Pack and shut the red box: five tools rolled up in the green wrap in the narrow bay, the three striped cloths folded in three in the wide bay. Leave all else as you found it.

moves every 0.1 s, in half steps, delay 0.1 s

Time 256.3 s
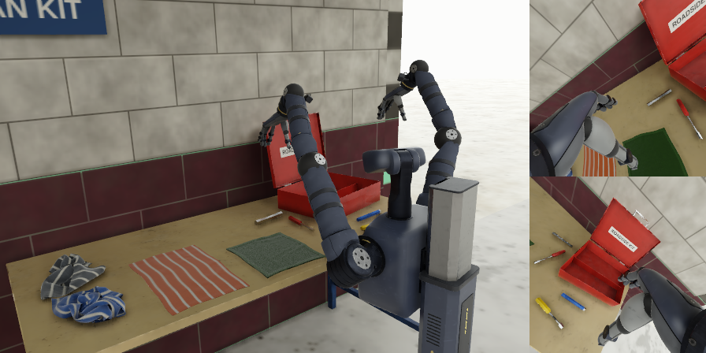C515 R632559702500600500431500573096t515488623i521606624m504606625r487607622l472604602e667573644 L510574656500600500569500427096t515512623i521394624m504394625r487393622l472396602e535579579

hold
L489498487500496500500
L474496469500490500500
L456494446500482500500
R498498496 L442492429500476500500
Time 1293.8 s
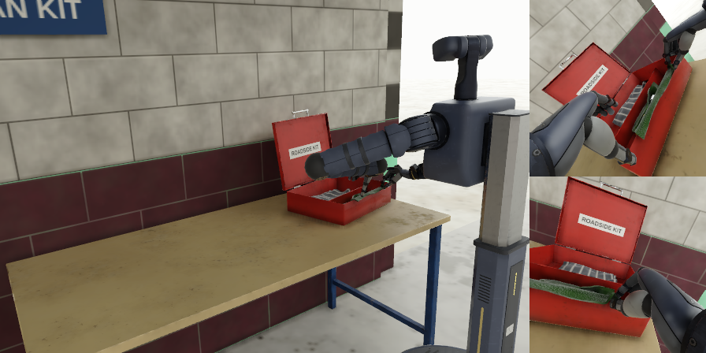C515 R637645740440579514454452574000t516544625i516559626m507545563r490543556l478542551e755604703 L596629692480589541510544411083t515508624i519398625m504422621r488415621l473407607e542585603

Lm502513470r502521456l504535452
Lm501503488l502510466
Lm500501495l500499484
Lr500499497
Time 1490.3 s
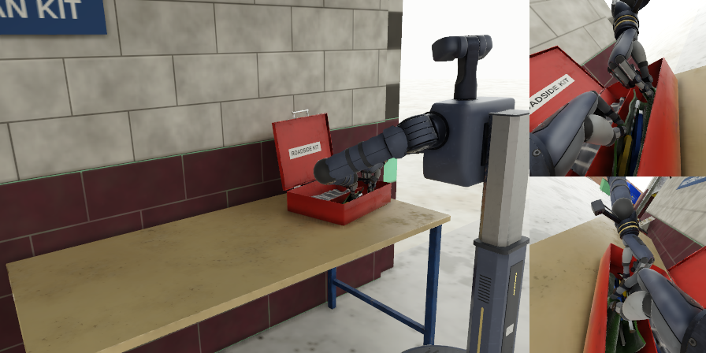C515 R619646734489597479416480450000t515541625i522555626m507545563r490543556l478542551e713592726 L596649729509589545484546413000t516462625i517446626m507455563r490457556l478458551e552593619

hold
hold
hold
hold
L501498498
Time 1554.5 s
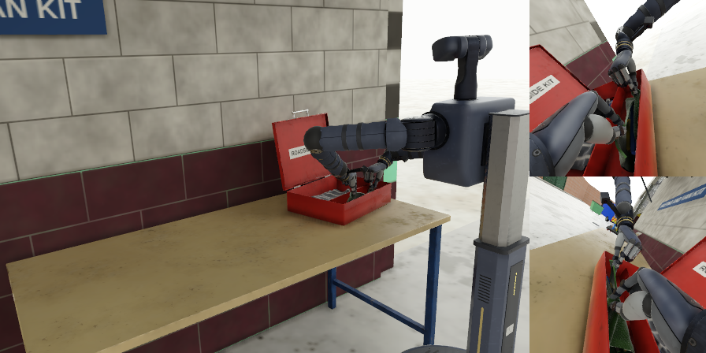C515 R620646736474592469420462454000t515541625i522555626m507545563r490543556l478542551e715597723 L596642714525593527469534411000t515461625i516447626m507455563r489457556l478458551e543565620

L502496497498502499500
L502494497497504498500
L503494495498504496500
L503494495498504496500
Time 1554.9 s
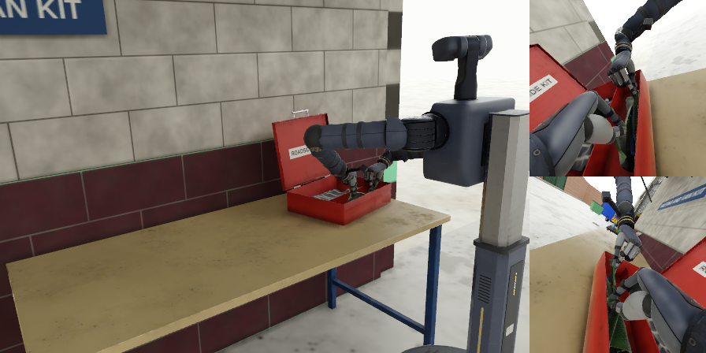C515 R620646736474592469420462454000t515541625i522555626m507545563r490543556l478542551e715597723 L596642714526593525468533411000t515461625i516447626m507455563r489457556l478458551e544563621

L501494494496504495500
L502492497495504497500
L503494495497504498500
L503494495497504498500
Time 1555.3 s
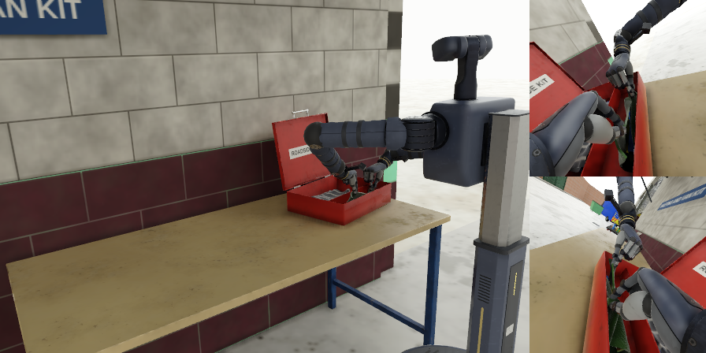C515 R620646736474592469420462454000t515541625i522555626m507545563r490543556l478542551e715597723 L597641713530593522466531411000t515461625i516448626m507455563r489457556l478458551e544561622

L501492494498504496500
L503492495498502496500
L504494493497502498500
L504494493497504498500
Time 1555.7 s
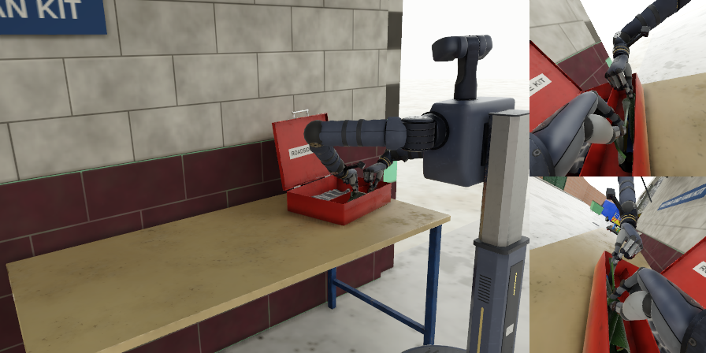C515 R620646736475592469420462454000t515541625i522555626m507545563r490543556l478542551e715597723 L597640712532593519465530411000t515461625i516448626m507455563r489457556l478458551e544560622

hold
hold
hold
hold
hold
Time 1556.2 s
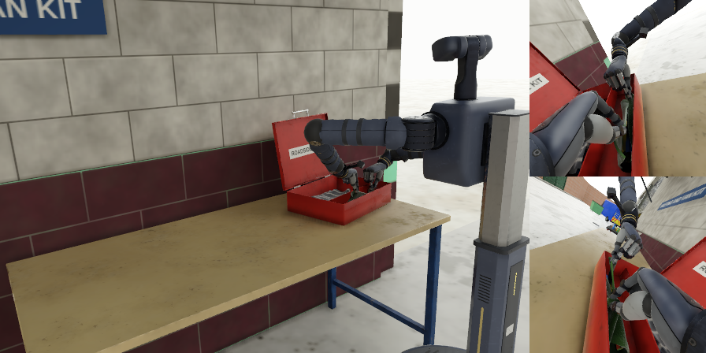C515 R620646736475592469420462454000t515541625i522555626m507545563r490543556l478542551e715597723 L597640712533593518464530412000t515461625i516448626m507455563r489457556l478458551e544558623

L501496498
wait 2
L500500500
L499500502
L496502502
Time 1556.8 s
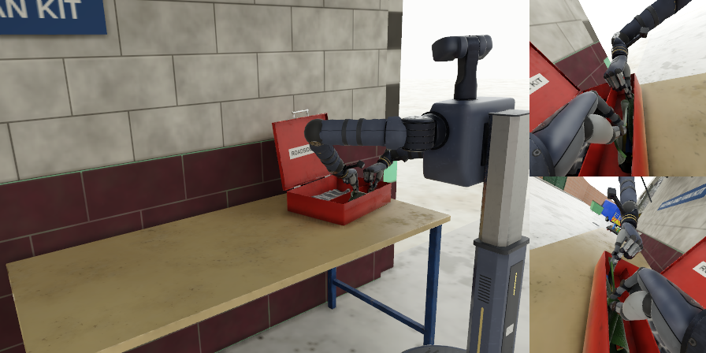C515 R620646736474592469420462454000t515541625i522555626m507545563r490543556l478542551e715597723 L597640712533593517464530412000t515461625i516448626m507455563r489457556l478458551e544559623

L495502504
L496502502
L498502503
L498504503
